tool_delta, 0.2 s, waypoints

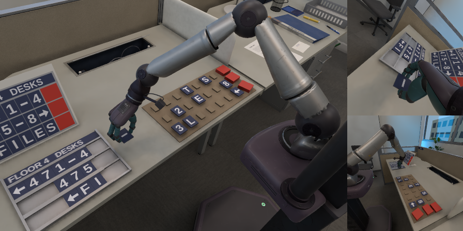R -105 731 588, 1 100 0, -73 0 -68, 39, tips 15 20 124, 24 74 125, 6 74 125, -10 43 56, -22 42 51. Base. Camera 794, 7 72 69, 99 -10 0

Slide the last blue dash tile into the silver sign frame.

R506561501500500500485t501516497i499492499m500492498r500500500l501499500 B500500500
